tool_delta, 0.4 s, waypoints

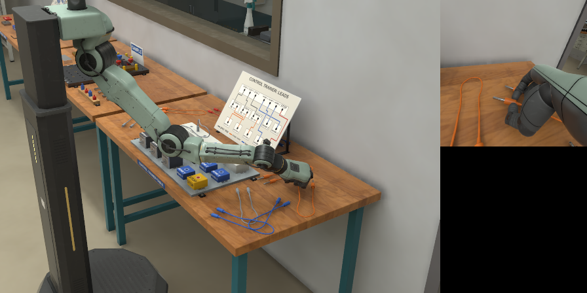R 309 1055 1839, 11 86 51, 99 -9 -6, 1, tips 23 41 128, 25 68 131, 8 54 76, -13 52 68. Base. Camera 1078, 0 44 90, 100 -1 0

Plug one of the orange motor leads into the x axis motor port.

R593527396478490482499t502505498i501495498m500500500r500499500 B500500500
